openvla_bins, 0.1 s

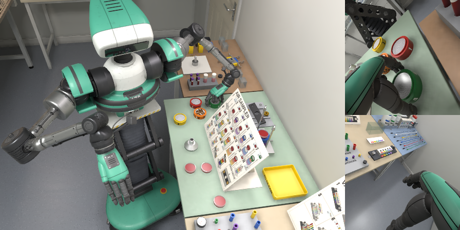R -156 216 870, -2 69 72, 50 63 -59, 96, tips 15 -12 123, 21 106 124, 4 106 125, -13 107 122, -28 104 102. L 258 -78 1699, 2 78 63, 95 -21 23, 85, tips 15 3 125, 23 -97 126, 6 -96 126, -10 -40 66, -21 -39 59. Base. Camera 1188, 2 -69 -72

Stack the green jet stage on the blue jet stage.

128 128 128 128 128 128 255 128 128 128 128 128 128 128 128 128 128 128 128 128 128 128 128 128 128 128 128 128 203 128 128 128 128 128 128 128 128 128 128 128 128 128 128 128 128 128 128
